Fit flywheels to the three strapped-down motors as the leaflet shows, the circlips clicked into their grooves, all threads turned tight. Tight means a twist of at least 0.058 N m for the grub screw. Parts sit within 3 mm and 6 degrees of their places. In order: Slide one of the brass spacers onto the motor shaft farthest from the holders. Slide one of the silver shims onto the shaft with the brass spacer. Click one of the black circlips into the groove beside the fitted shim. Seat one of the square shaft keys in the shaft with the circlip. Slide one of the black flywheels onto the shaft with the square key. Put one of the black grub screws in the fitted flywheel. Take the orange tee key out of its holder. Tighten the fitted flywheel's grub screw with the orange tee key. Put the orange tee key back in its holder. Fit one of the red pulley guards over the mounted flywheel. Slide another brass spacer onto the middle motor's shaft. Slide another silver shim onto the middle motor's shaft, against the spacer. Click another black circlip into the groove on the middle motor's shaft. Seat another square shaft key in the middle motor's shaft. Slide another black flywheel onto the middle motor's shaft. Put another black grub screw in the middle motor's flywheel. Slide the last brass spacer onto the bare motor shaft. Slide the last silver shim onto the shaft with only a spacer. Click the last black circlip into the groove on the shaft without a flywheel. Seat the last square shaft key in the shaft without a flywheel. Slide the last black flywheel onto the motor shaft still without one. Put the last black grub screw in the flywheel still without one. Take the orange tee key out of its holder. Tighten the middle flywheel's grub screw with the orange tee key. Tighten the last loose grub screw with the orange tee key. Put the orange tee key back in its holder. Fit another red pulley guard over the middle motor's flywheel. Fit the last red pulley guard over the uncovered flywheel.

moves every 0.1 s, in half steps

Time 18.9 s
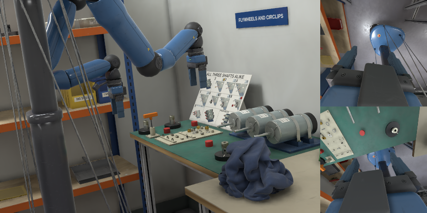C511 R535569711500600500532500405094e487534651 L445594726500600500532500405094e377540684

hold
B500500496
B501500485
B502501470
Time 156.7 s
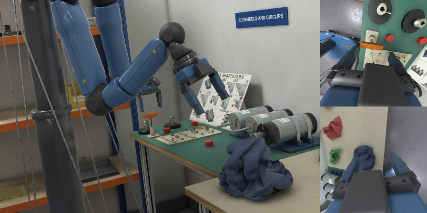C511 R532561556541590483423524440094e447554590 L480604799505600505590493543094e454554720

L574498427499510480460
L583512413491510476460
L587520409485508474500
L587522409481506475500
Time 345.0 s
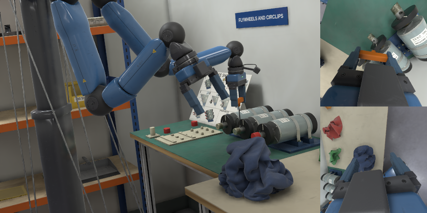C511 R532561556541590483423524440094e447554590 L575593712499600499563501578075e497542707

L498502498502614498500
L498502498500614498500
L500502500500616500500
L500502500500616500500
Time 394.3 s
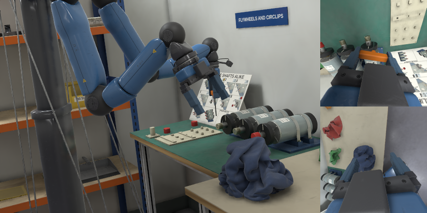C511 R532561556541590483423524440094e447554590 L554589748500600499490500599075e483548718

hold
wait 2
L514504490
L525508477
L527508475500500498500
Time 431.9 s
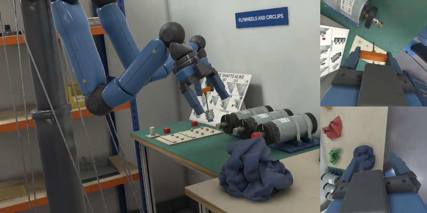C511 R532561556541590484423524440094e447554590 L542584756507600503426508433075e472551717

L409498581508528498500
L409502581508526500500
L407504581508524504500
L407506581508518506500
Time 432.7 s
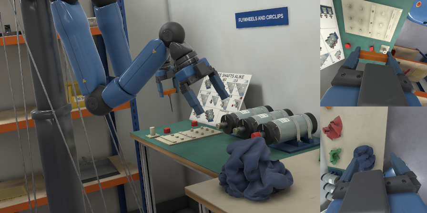C511 R532561556541590484423524440094e447554590 L501587791506600507410509458075e459553721

L420534571494498508500
L440540558492498506500
L459542541492498506500
L477536525496498504500
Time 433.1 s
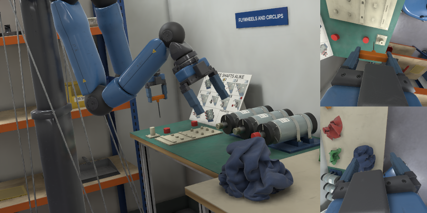C511 R532561556541590484423524440094e447554590 L488596804501600501410502457075e459551729

L490530512498498502500
L498522504
L500514500
L500508498
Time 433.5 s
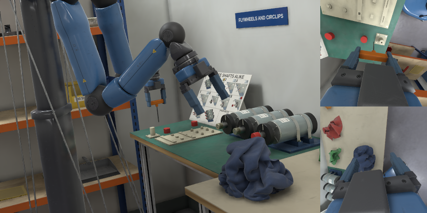C511 R532561556541590483423524440094e447554590 L486601805500600500410500456075e459551731

L500504500
L500502500
hold
hold
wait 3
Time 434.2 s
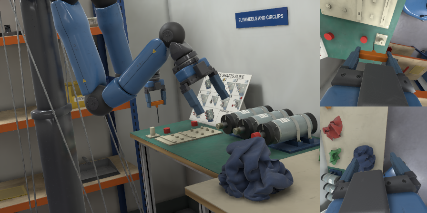C511 R532561556541590483423524440094e447554590 L486602805500600500410501456075e459551730

hold
L482502495500498498500
L464506487
L455506485500498500500
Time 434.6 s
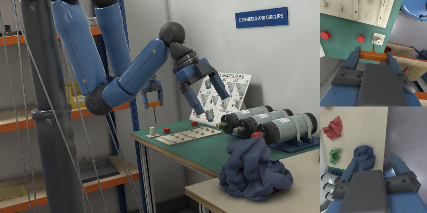C511 R532561556541590483423524440094e447554590 L481603803502600500411501455075e457552728

L459506485500498500500
L476508491
L490514496
L498518502
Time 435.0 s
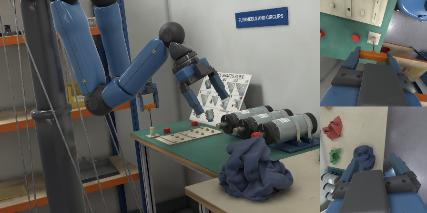C511 R532561556541590483423524440094e447554590 L477606802502600500411502455075e455553725

L500518502
hold
L500502498
hold
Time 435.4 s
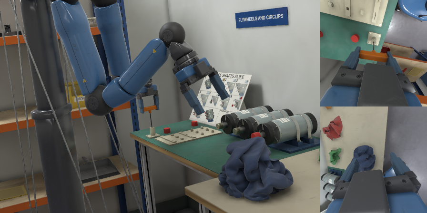C511 R532561556541590483423524440094e447554590 L477608802502600500411502455075e455553725

hold
hold
L500516500
L500532500
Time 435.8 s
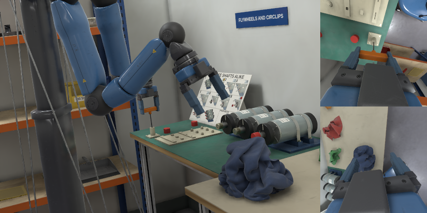C511 R532561556541590483423524440094e447554590 L477610802502600500411502455075e455553725

L500536500
L500532500
L500522500
L498510500500500500519
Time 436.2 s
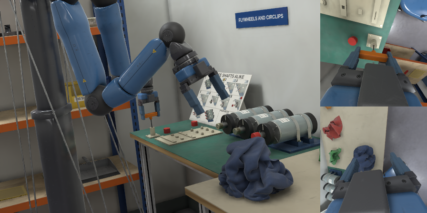C511 R532561556541590483423524440094e447554590 L477616802502600500411501455075e455553725

hold
L500500500
hold
hold
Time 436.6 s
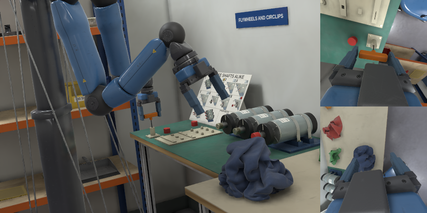C511 R532561556541590483423524440094e447554590 L477617802502600500411501455094e455553725

hold
hold
hold
hold
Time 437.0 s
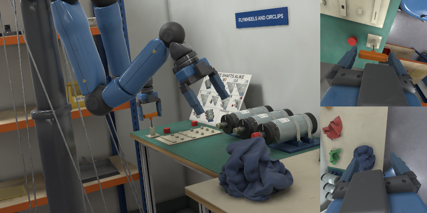C511 R532561556541590483423524440094e447554590 L477617802502600500411501455094e455553725

L498478500
L498458500502498500500
L502454506506498502500
L509458516512498506460
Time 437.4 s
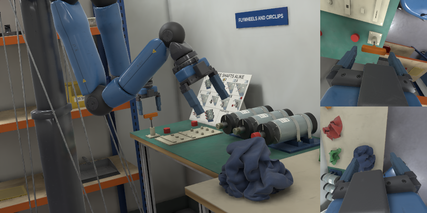C511 R532561556541590483423524440094e447554590 L477608803500600504411502454094e455553724

L525470543526492513460
L544486569541488521460
L556504572549488526500
L560522562553492528469
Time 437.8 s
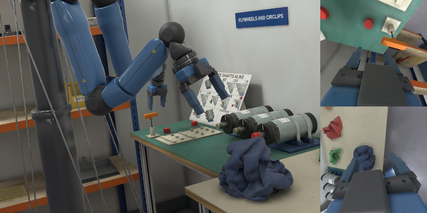C511 R532561556541590483423524440094e447554590 L487607817482593534415503447060e460552726

L553548534553500526500
L538570507547508524500
L522576489535514521500
L511566484523514515500
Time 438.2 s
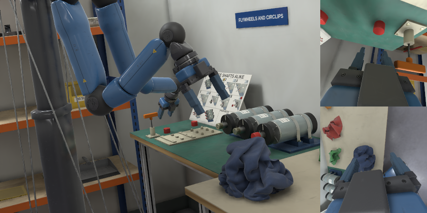C511 R532561556541590483423524440094e447554590 L495621818471574561411503454050e464552724

L504552486510510510500
L500536494502506506500
L500524498
L500516498
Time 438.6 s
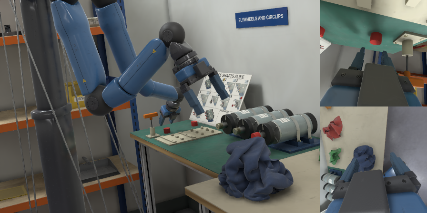C511 R532561556541590483423524440094e447554590 L495628817470571564410500457050e466551724

L500510498
hold
L500502500
hold
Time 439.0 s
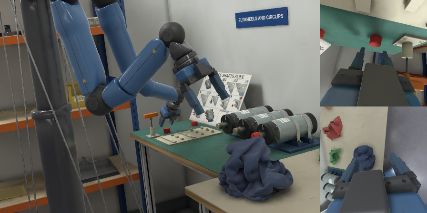C511 R532561556541590483423524440094e447554590 L495629817470571564410501457050e467551725

hold
hold
hold
L498514498
L498528496500502502500
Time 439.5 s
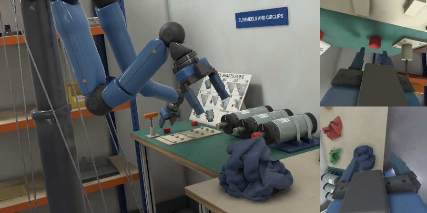C511 R532561556541590483423524440094e447554590 L495632817470571564410500457050e467551725

L500532498
L502530500
L502522500
L500514500
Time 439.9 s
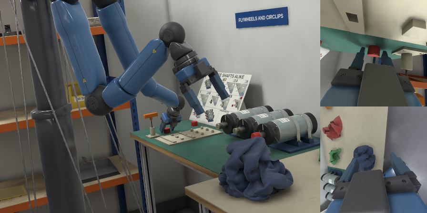C511 R532561556541590483423524440094e447554590 L495638817470571564409500458050e471549729

hold
hold
L500500498500500500460
L500500498500500500460
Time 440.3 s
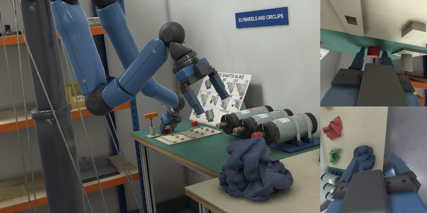C511 R532561556541590483423524440094e447554590 L495638816470571564409500458050e471549730

L500500500500500500460
hold
L500500500500500500460
hold
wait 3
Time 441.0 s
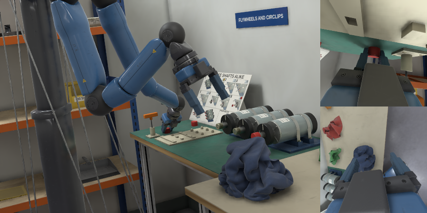C511 R532561556541590483423524440094e447554590 L495638816470571564409500458034e471549730

hold
L504480500508498492500
L514460492513496482500
L539454463517494467500
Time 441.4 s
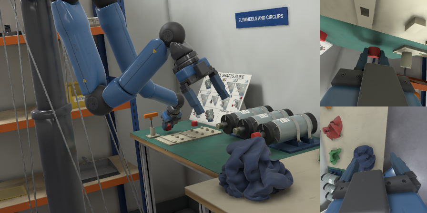C511 R532561556541590483423524440094e447554590 L498633815476569568411512456034e467551725

L564458436520494453500
L577470413516492443500
L583482399510488438500
L580490391502484432500
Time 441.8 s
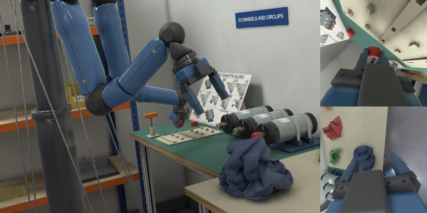C511 R532561556541590483423524440094e447554590 L515627794500567574429552452034e457555710

L576492389494482430500
L574494387486480428500
L570496384480478427500
L566496378472476429500
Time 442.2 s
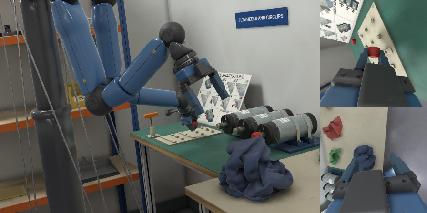C511 R532561556541590483423524440094e447554590 L530625769525568568474573437034e447556703

L564496376466476431500
L560498376460476437500
L556498372456478441500
L554496370454480448500
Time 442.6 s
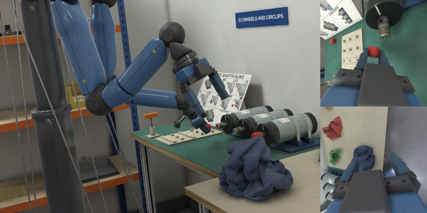C511 R532561556541590483423524440094e447554590 L543624741547570554519552417034e441555703

L548498370452482454500
L546498372453486462500
L544498376455490469500
L543498395461492477500
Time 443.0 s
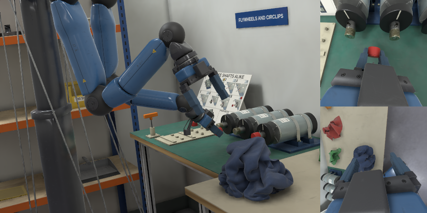C511 R532561556541590483423524440094e447554590 L553624714561570536538515409034e442555704

L541498419471494485500
L538498453482494491500
L534500485488494494500
L524500501
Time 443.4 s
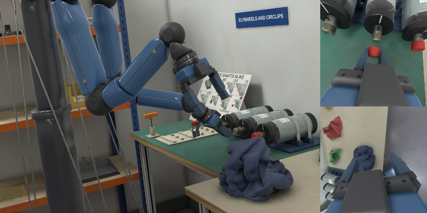C511 R532561556541590483423524440094e447554590 L561623706564571530543500409034e449556703

L516498503
L508498504
L504500502
hold
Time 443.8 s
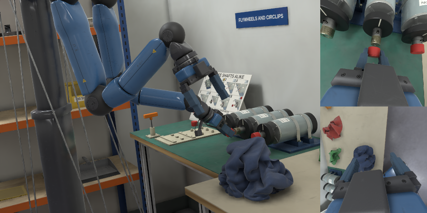C511 R532561556541590483423524440094e447554590 L563623706564571530542500409034e451556703

hold
hold
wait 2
L508498502
L514498504498500502500
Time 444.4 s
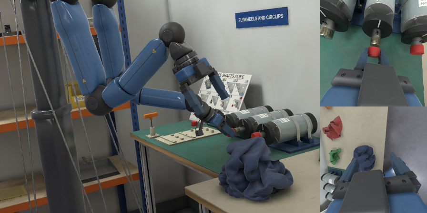C511 R532561556541590483423524440094e447554590 L564623706564571530542500409034e452555703

L514500506
L510500506
L508500504
L508500504
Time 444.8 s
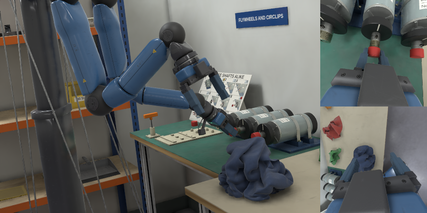C511 R532561556541590483423524440094e447554590 L566623708563571530542500409034e454555703

hold
hold
hold
L508498504
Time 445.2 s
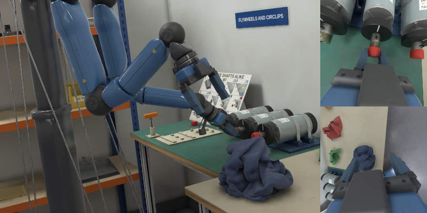C511 R532561556541590483423524440094e447554590 L567623708563571530542500409034e455555702

L518498509
L518500509
L514500506
L510498504
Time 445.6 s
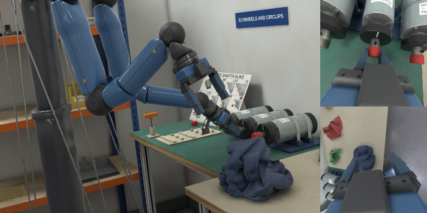C511 R532561556541590483423524440094e447554590 L570623709563572530542500409034e458555702

L506498504
L508498504
hold
hold
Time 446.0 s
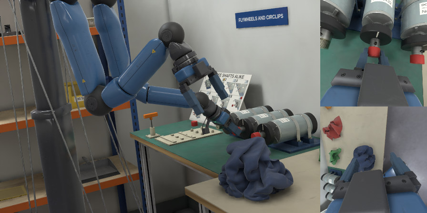C511 R532561556541590484423524440094e447554590 L570623709563572529542500409034e459555702

L504498502
L500498500500498500516
hold
hold
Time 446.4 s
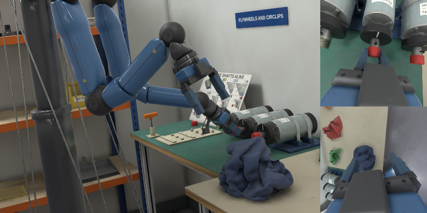C511 R532561556541590483423524440094e447554590 L570623709563572530543500410039e459555702

hold
hold
hold
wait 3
L488486494
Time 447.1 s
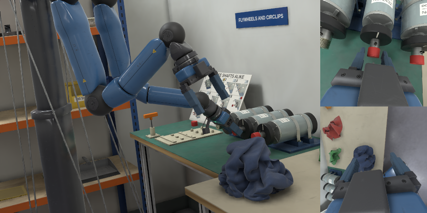C511 R532561556541590483423524440094e447554590 L570623709563572530543500410050e459555702

L474472491500500498500
L466466503494494494500
L463464525484482489500
L464470563473466483500
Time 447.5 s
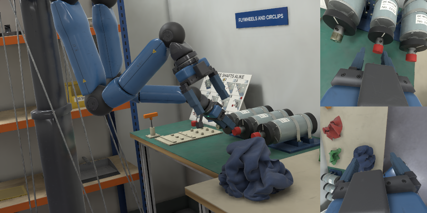C511 R532561556541590484423524440094e447554590 L563615713564570530551489415050e449556703

L465480597463450481500
L468488611457440481500
L472492613455436479500
L474494611455434475500
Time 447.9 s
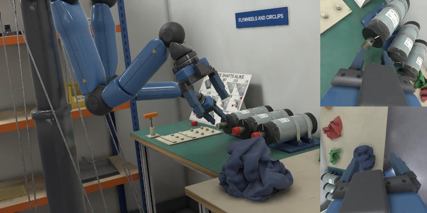C511 R532561556541590484423524440094e447554590 L556613737560572535578456455050e443555703

L476494609455434473500
L477496605455434471500
L479498603455434469500
L479500603455434469500
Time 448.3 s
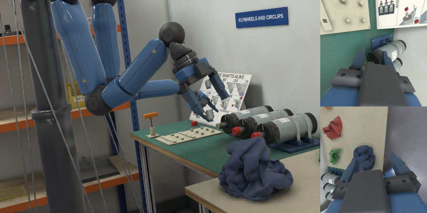C511 R532561556541590484423524440094e447554590 L551612760558572539573433515050e446555702

L479498603455436467500
L479498603455436465500
L479498605457436465500
L479498605457438465500
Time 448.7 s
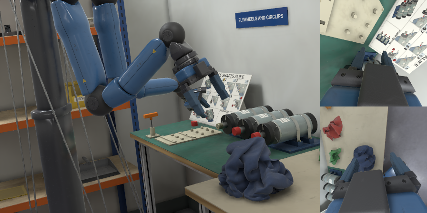C511 R532561556541590484423524440094e447554590 L546612783557571542534433567050e452555706

L480498607457440463500
L478498611459440461500
L478498615459440461500
L478498619459442463500
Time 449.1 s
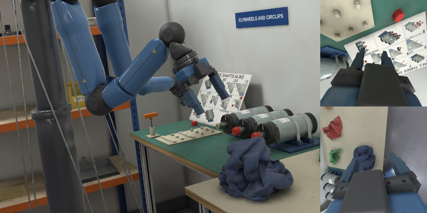C511 R532561556541590484423524440094e447554590 L542612808557568545479458589050e460554718

L476498617459444465500
L478500607463452471500
L479498597469462477500
L484498575477472485500
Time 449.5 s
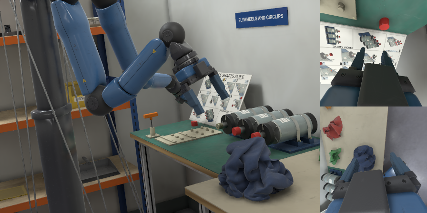C511 R532561556541590484423524440094e447554590 L537612832556568546444490582050e467548736

L488498552484480493500
L491500534490486496500
L495500522494492496500
L498500514496496498500
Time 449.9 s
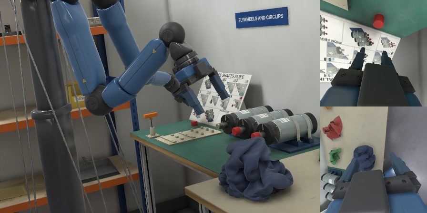C511 R532561556541590484423524440094e447554590 L535612839555570546436499577050e469543744

L498498510498498500500
L498498506498498500500
L498500502
hold
L500500500
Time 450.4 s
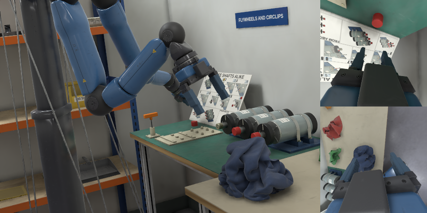C511 R532561556541590483423524440094e447554590 L535612840554571546436500576050e470542746

hold
hold
R500504500 L500504500
R500516500e500516500 L500516500e500516500
R500532500e500534500 L500532500e500534500
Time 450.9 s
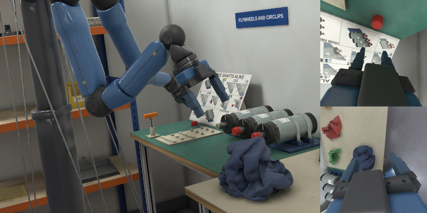C511 R532564556541590483423524440094e447555591 L535615840554571546436500576050e470543746

R500544500e498542500 L500544500e500540502
R500548500e496542502 L500548502e502538504
R500546500e496542502 L500544502e500540502
R498542500e498542500 L500542500e500542500
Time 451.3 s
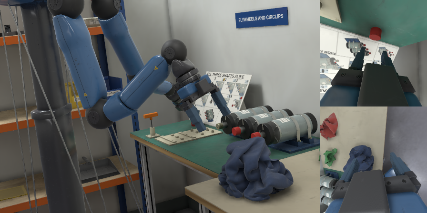C511 R532575556541590483423524440094e446564591 L535625840554570546436500576050e470552747

R498536500e502540500 L500536498e498542498
R500522500e508536498 L500522498e496542494
hold
hold
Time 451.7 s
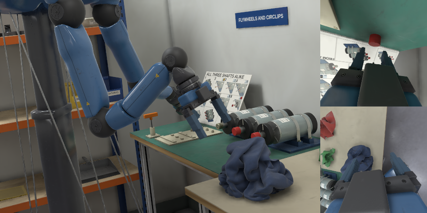C511 R532579556541590483423524440094e447572590 L535629840554570546436500576050e470560746

L498500500
R498502500
hold
hold
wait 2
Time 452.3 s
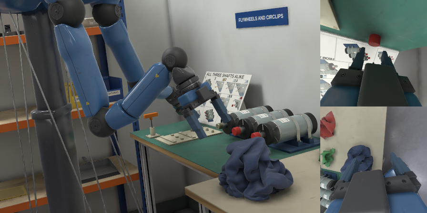C511 R532579556541590483423524440094e447571590 L535629840554571546436500576050e470560746

hold
L500514498
L500528496
L502532498
